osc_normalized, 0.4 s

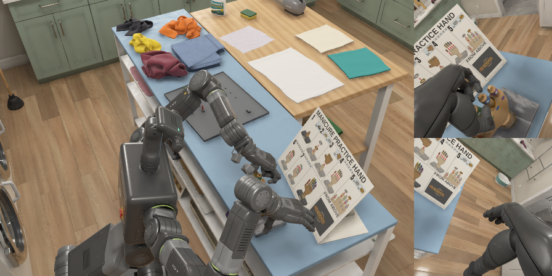R 412 -401 322, 0 0 -100, 100 0 0, 96, tips 15 -12 123, 21 106 124, 4 106 125, -13 107 122, -28 104 102. L 444 -132 191, -5 -13 -99, -93 38 -1, 16, tips 18 -25 107, 17 -68 108, 7 -44 68, -10 -42 59, -22 -41 54. Base. Camera 90 -1026 1296, 14 72 -68, 97 -23 -5

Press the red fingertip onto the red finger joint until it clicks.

[0.000, 0.000, 0.000, 0.000, 0.000, 0.000, -1.00, 0.000, 0.000, 0.000, 0.000, 0.000, 0.000, 0.000, 0.000, 0.000, 0.000, 0.000, 0.000, 0.000, 0.000, 0.000, -0.002, -0.002, 0.281, 0.000, 0.000, 0.000, 0.66, 0.000, 0.000, 0.000, 0.000, 0.000, 0.000, 0.000, 0.000, 0.017, 0.001, 0.013, 0.029, 0.001, 0.005, 0.020, 0.000, 0.000, 0.000]
